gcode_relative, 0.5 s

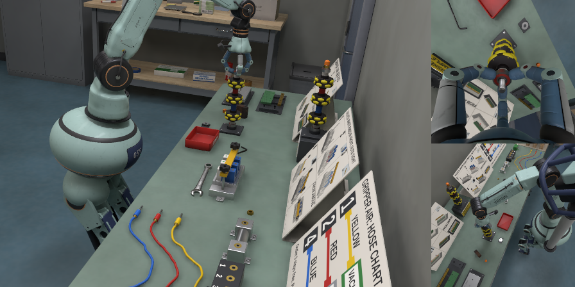R 373 279 241, 1 -1 -100, -31 95 -1, 25, tips 0 -22 132, 18 9 131, -18 9 132. Base. Camera 634 -1489 755, -16 89 -42, 97 21 8

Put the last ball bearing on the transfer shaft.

G91 G1 X-0.1 Y0.1 Z22.7 A0.0 B0.0 C0.0 S36.0
M100 (thumb) 0.0 -18.6 7.5
M100 (index) 18.6 11.5 9.5
M100 (middle) -19.4 15.0 11.4
